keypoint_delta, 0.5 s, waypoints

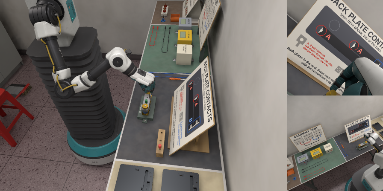R -11 698 723, 10 99 -5, 98 -11 -16, 2, tips 15 33 124, 16 58 126, 7 44 64, -10 41 58, -22 41 53. Base. Camera 877, -4 71 70, 100 5 0

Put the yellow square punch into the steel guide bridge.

R499533535478499513470505515t501508497i502492498m500500501r500500501l501500500 B500501500
